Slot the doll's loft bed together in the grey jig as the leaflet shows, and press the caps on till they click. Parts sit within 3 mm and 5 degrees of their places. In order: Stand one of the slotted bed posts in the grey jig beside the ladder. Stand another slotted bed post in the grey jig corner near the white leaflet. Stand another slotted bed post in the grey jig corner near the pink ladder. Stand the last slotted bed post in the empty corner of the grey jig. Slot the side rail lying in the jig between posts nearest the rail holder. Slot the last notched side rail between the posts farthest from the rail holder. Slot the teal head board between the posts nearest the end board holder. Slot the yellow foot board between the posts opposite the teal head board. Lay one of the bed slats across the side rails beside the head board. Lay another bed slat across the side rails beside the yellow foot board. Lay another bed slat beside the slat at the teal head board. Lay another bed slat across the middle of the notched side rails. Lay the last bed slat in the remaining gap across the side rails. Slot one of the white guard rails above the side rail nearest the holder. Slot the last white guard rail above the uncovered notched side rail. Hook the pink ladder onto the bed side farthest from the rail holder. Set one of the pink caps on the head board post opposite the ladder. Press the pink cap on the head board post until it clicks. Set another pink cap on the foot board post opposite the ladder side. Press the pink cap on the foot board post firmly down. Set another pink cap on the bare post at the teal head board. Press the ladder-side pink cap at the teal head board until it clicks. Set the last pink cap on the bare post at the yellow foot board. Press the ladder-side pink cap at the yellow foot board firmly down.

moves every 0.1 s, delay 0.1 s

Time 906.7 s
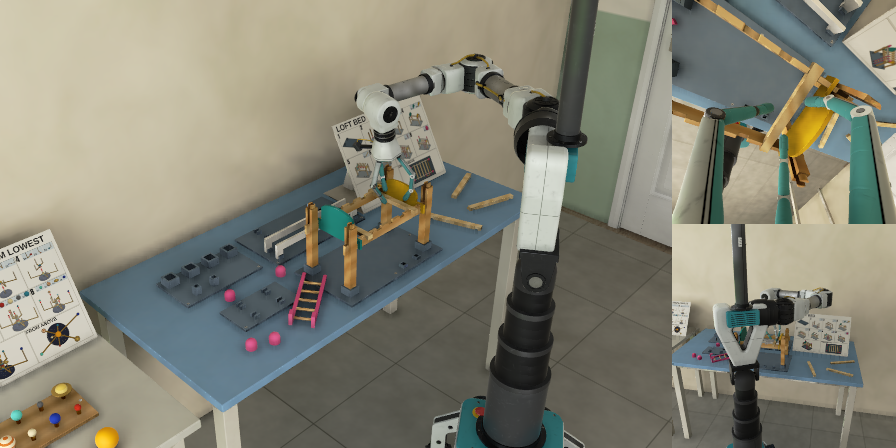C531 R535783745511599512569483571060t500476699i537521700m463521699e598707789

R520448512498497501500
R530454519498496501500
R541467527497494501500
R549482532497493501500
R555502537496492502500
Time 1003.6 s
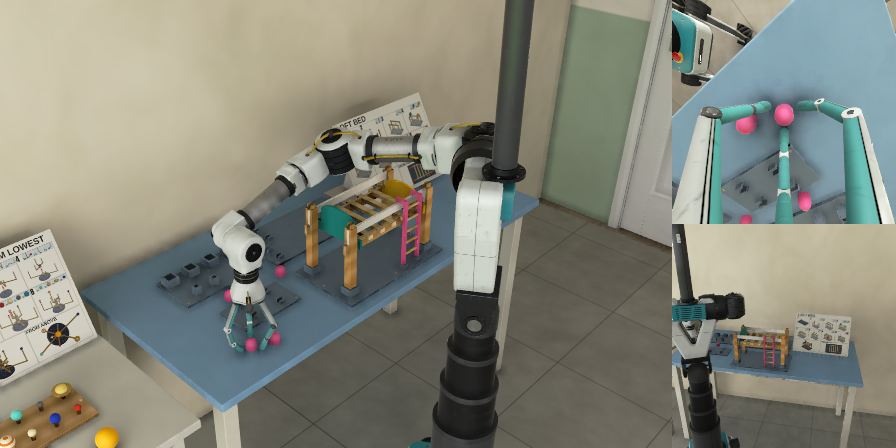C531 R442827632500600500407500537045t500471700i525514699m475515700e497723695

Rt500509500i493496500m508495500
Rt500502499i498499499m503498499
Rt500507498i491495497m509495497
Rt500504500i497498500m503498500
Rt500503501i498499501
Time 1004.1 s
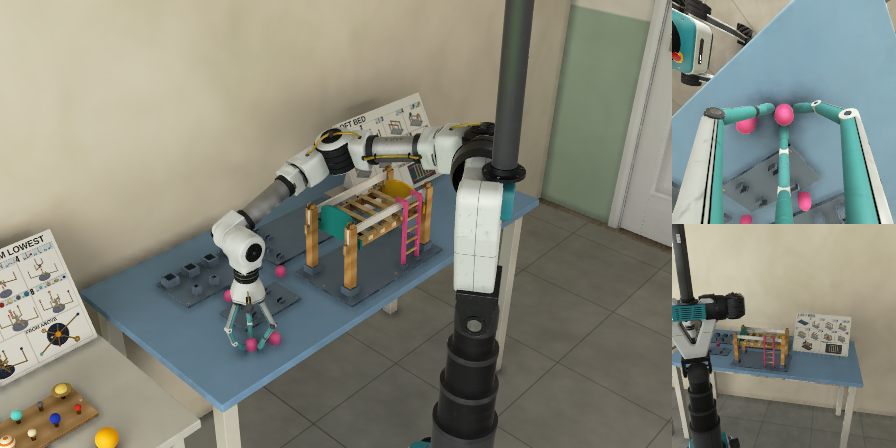C531 R442827632500600500407500537028t500479698i518510698m483510698e497723695

Rm501499500
Rt500506497i490495496m510494496
Rt500512495i483490494m517490493
Ri485491495m515492495
Rm515492495
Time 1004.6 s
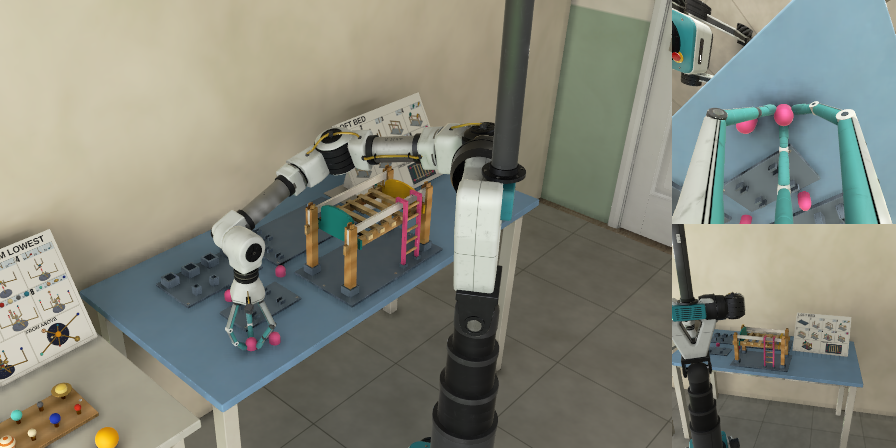C531 R442827632500600500407500537024t500481698i516510698m485509698e497723695

Rm515492494
Ri485491494m515491494
Rt500511497m516491494
Ri484491494
hold
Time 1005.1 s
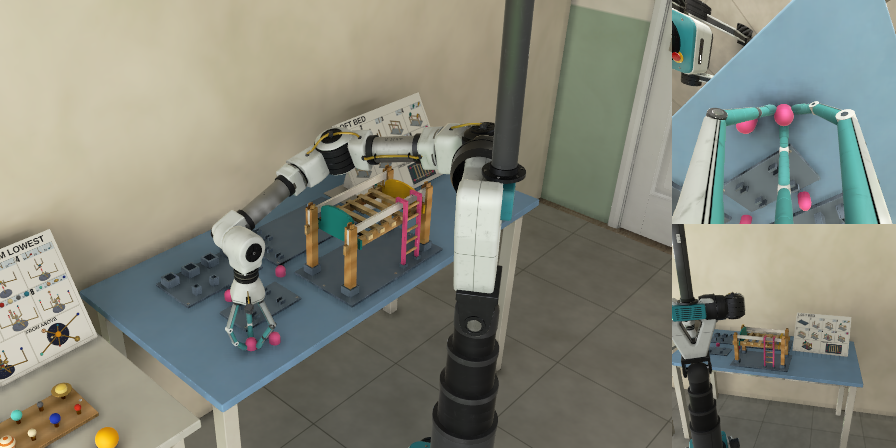C531 R442827632500600500407500537024t500481698i516510698m485509698e497723695

Rt500512496m517490493
Ri484490494
hold
R501497499t500520493i474485489m527485488
R501493499t500525491i468482485m532481484
R502484502500501500500i468481484m533481483
R504474506t500524491i468481484
R508463516500503500500
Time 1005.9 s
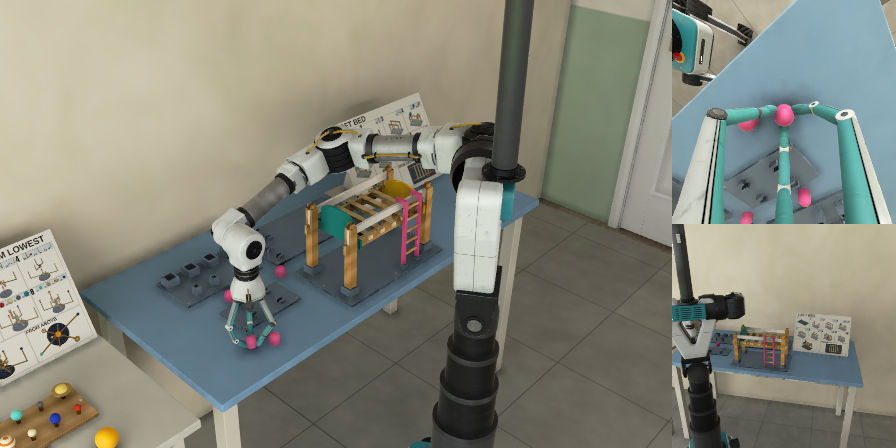C531 R442824633500600500407500538023t500482697i516509698m486509698e497722695

R513453527500504500500e513469534
R520445541500506500500
R525439553500508500500
R530436563500509500500
R533435570501510499500
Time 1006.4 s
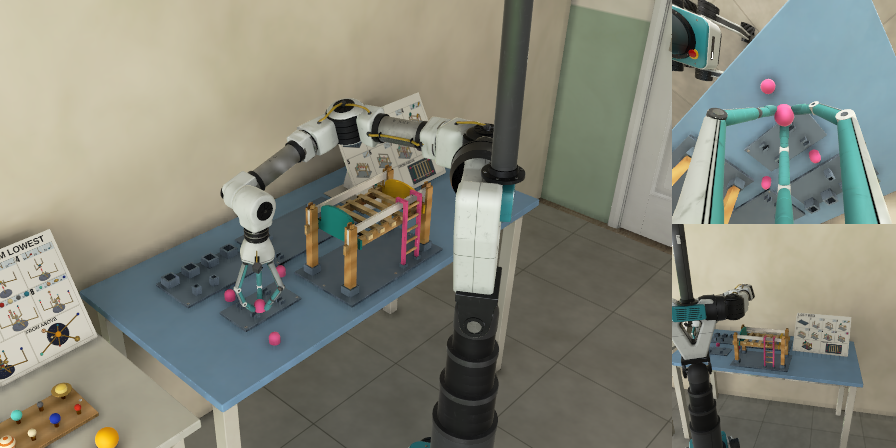C531 R448804648499600500410499544023t500482697i516509698m486509698e504710710

R535435573501510499500
R535434573501511499500
R535436574501511499500
R535438574501511499500e565477540
R534445572501511499500e565483535
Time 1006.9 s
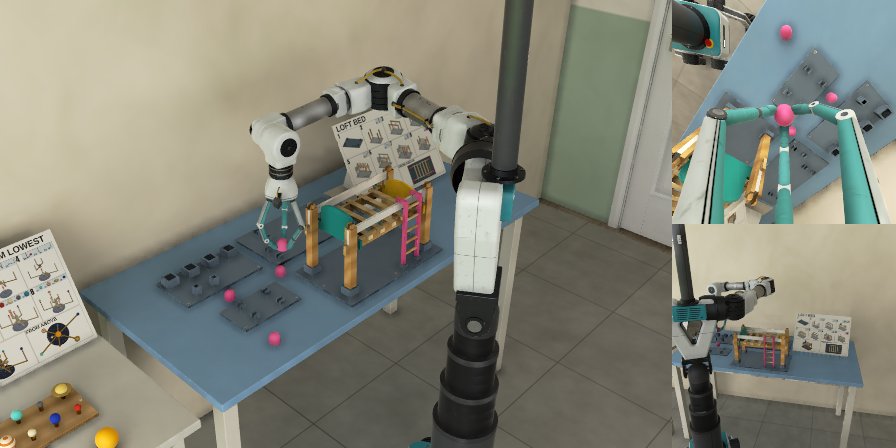C531 R462778678498600501418498557023t500482697i516509698m486509698e528697734

R533455569501510499500e562489529
R531471563500509499500e556497523
R527489555500508499500
R522502545501507499500
R516508534501505499500
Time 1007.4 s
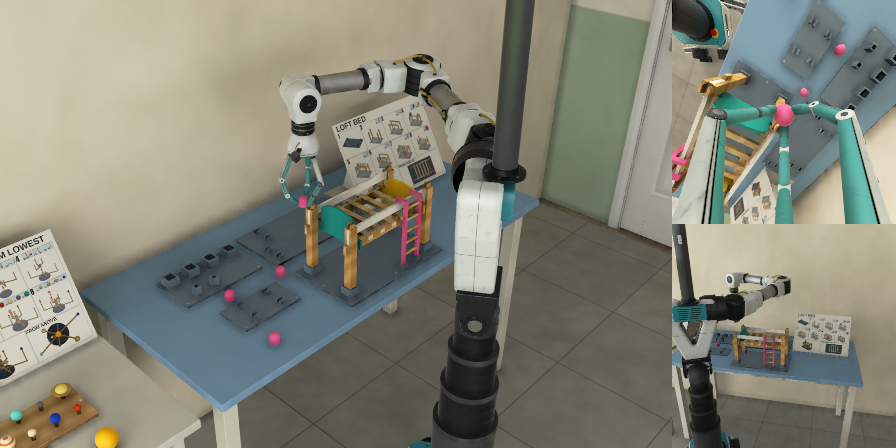C531 R475764705499600500426499568023t500482697i516509698m486509698e553692746

R511508524501504500500
R507506514
R505503508i468482485m533480483
hold
R501500500
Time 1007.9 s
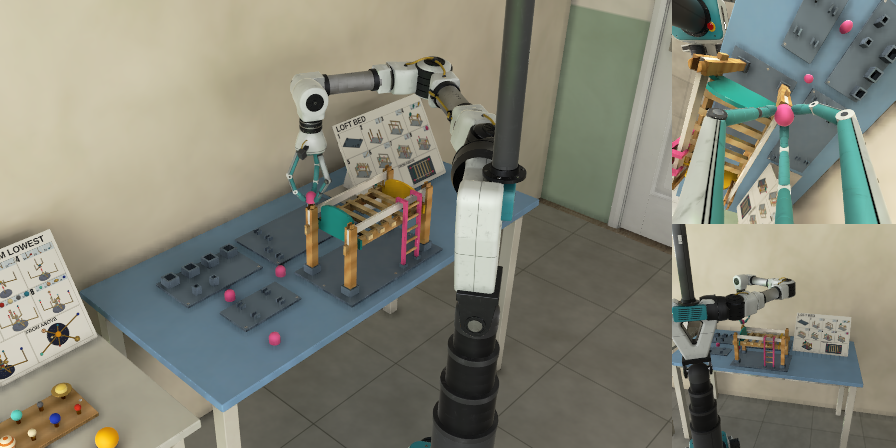C531 R479767714499600501430499571023t500482697i516510698m486509698e561695748

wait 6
R501498498
hold
hold
R501499498
R501500499
R501502499
R501504499
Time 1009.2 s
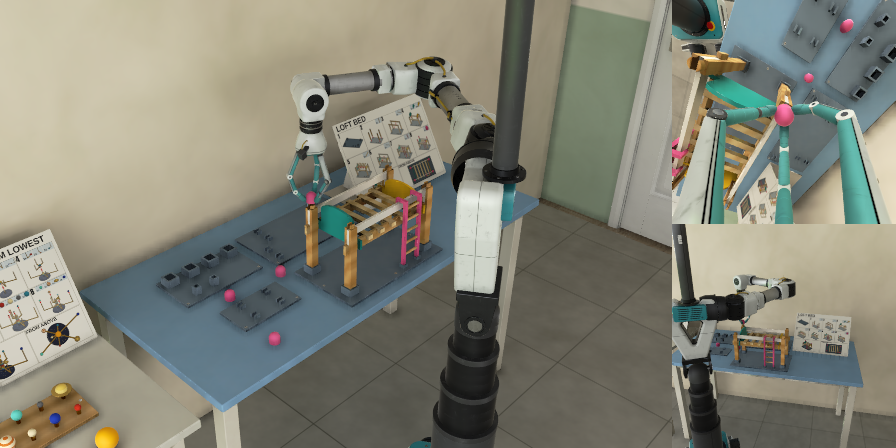C531 R479768714499600501430498571023t500482697i516510698m486509698e561695748

R501505499
R501506499
R501506499
R501506498
R501506498
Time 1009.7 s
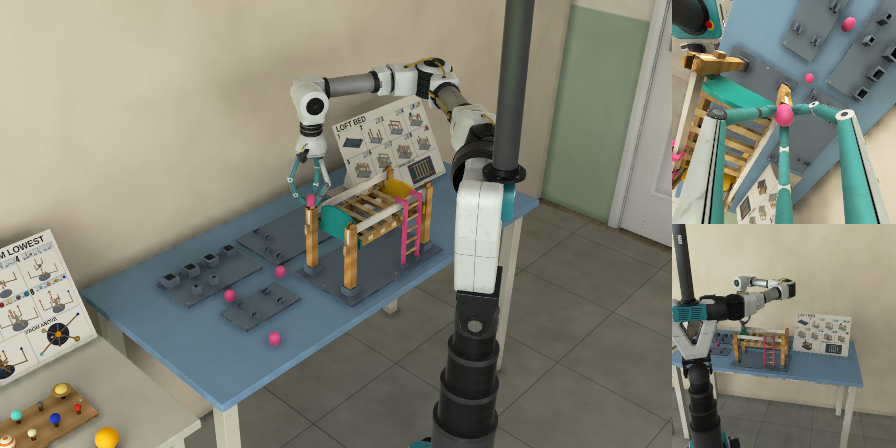C531 R479770714499600501430498571023t500482697i516510698m486509698e561696748

R501506498
hold
R501502499
hold
Rm534480482
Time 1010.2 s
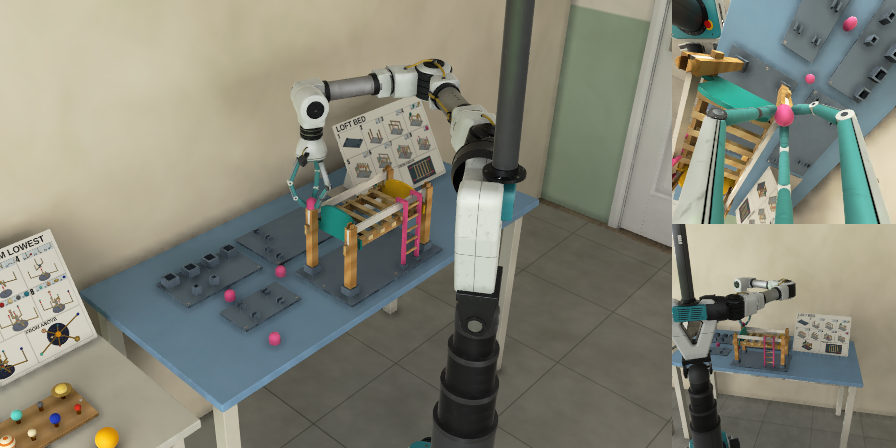C531 R479772714499600501430498571023t500482697i516510698m486509698e561697748

R501499499
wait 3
R501499498
hold
hold
R501501498
R501503498
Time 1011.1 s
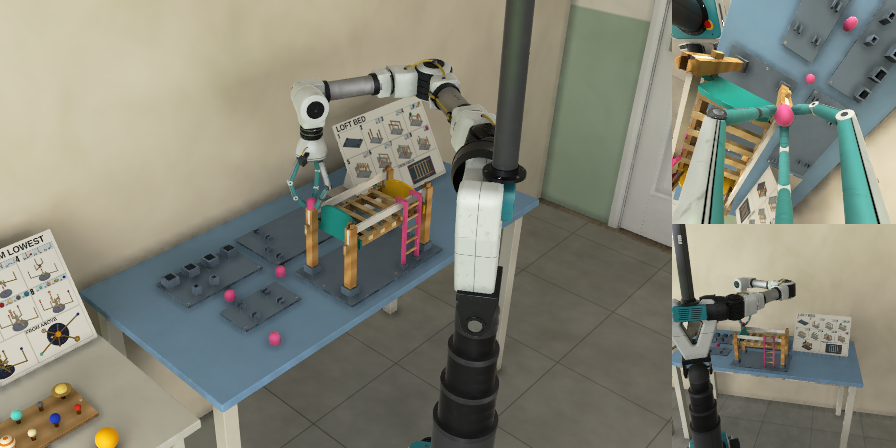C531 R479772714499600501430498571023t500482697i516510698m486509697e561697748

R501505499
R501507499
R501508499
R501510499
hold
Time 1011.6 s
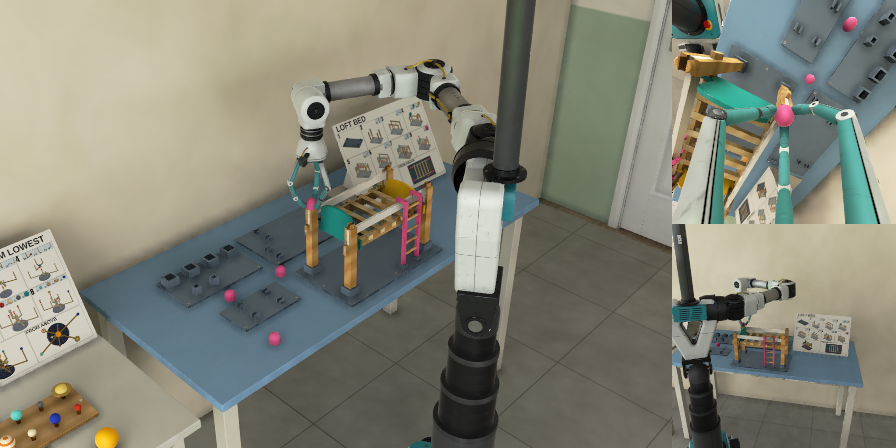C531 R479773714498600501430498571022t500482697i516510698m486509697e561697748

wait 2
Rt500522493i469483487m531480484
R502504499t500511497i485492495m516490494
R501502499t500499500i500500501m500500501
Ri501500500m499500500
R501501499t500498500i501500500m499500500
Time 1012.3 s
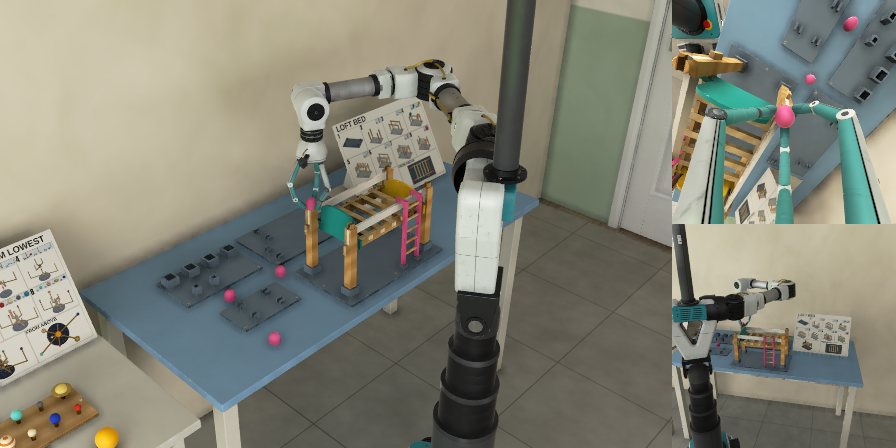C531 R479773714499600501430498571024t500482697i517510698m486510697e561697748

R501495499t500498500i501501499m499500499
R501488499t500498500i502501500m499501500
R501481499500500499500m499501500
R500476498t500501500
R500476498499500499500t500498501i502502500m496502501
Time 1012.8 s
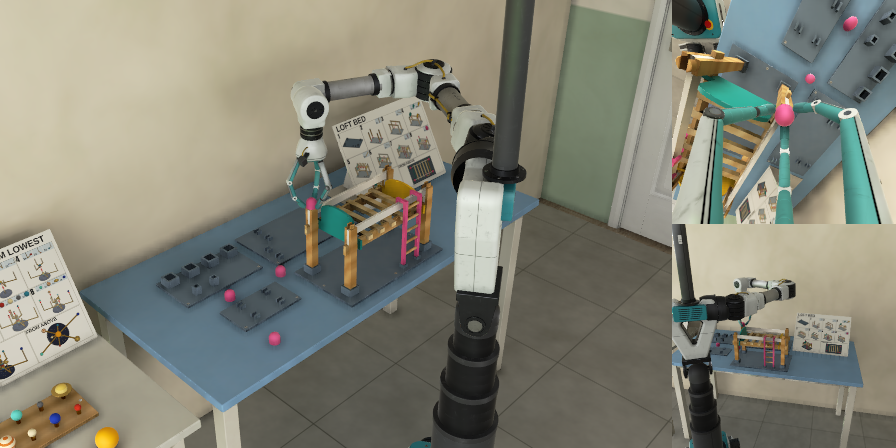C531 R479771714499600501430499571030t500478697i520511698m483511697e561697748

R500479498t500496502i503502501m495502502
R500486499t500495502m495502502
Rm497501501
Rt500498500i501501500
Rt500499500m499500500
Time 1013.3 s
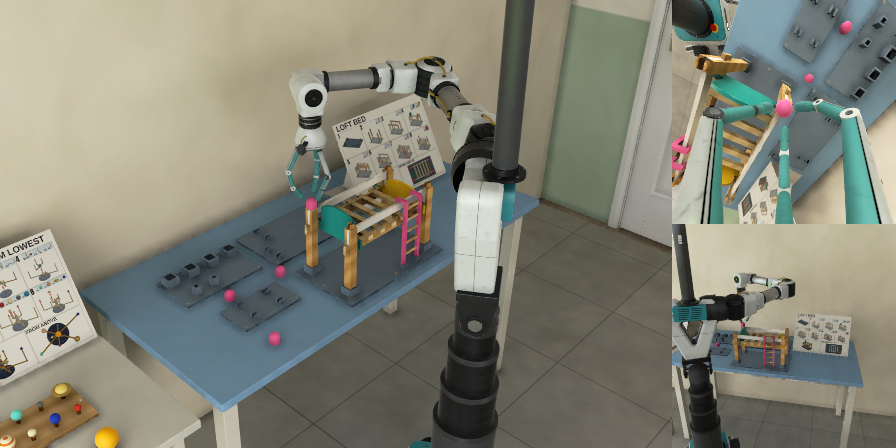C531 R479764714500600500430500571039t500474699i523513699m478513699e561695748

Rm499500500
hold
Rt500510501i490494501m510494501
hold
Rt500511500i489494500m511494500
Rt500508499i493496499m506496499
hold
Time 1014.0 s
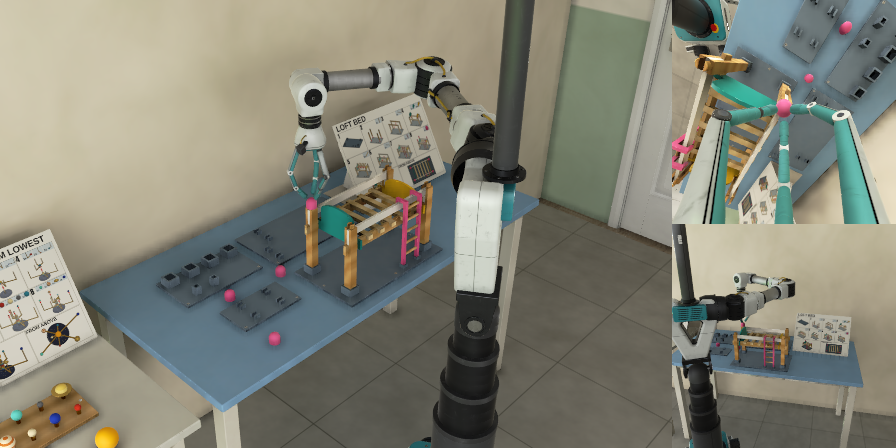C531 R479764714500600500430500571019t500484700i514508700m487508700e561695748

hold
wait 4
R501502498
R501506499
R501509499
R501510499
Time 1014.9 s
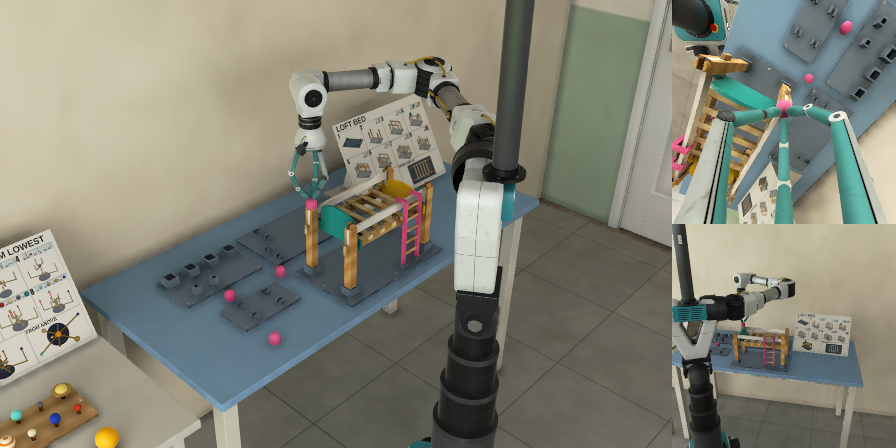C531 R479765714500600500430500571010t500489699i510506699m490505700e561695748

R501509499
R501510499t500500501m501500500
R501511499i499500501m502500500
R501512500t500501501i498498501m504499500
Rt500502501i497497502m506498500
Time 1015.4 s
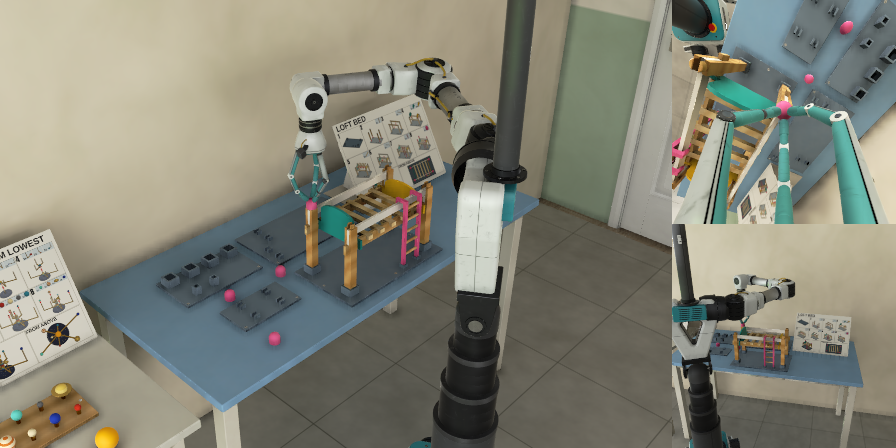C531 R479767714500600500430500571012t500488700i510507699m489507699e561696748

R501512500t500503500i496496502m507497500
Rt500504499m509496499
R502512501
R502507501
R502501501
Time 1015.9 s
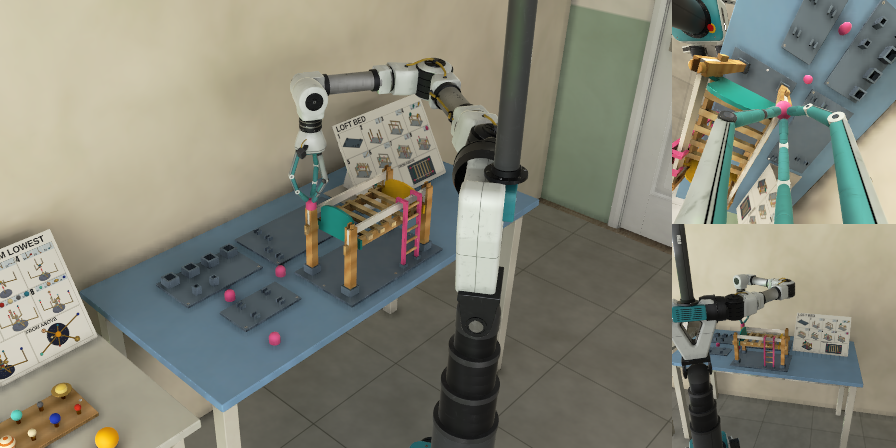C531 R478767714499600500430499571011t500488700i510506701m489506701e561696748

R502495500
R502490499t500501499i499500498m502500498
R502489498t500500498i500502497m500500497
Ri502503497
Rt500499500i501501499m498501500
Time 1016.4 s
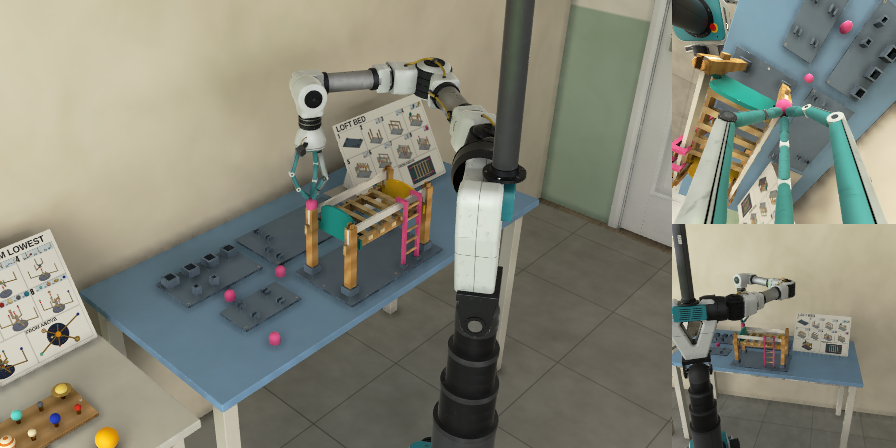C531 R479765715500600500430500571007t500490699i509505699m493505699e561696748

Ri500499500m499500501
Rt500500501i499499501
Rm500500501
Rt500492501i506503501m493504501
Rt500486500i511506500m488507500
Rt500483500i515508500m486508500
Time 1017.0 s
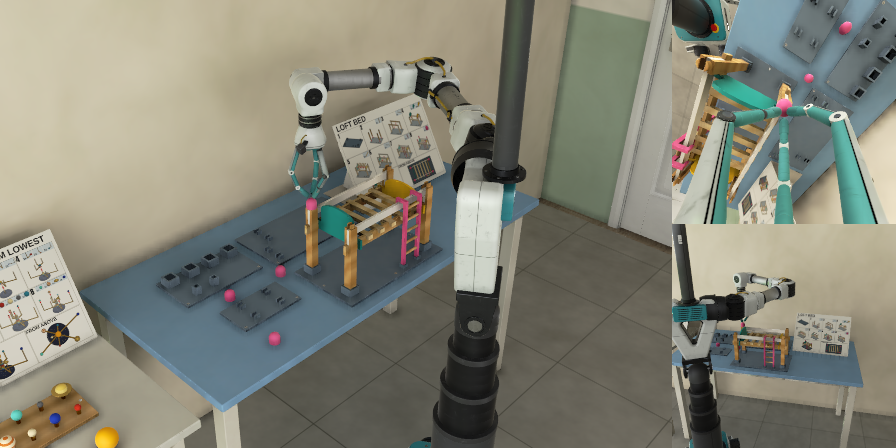C531 R479764714500600500430500571013t500487700i511506699m489506700e561695748

Ri510506500
Rm495503500
hold
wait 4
R500497496
R499493492500498500500e498495499
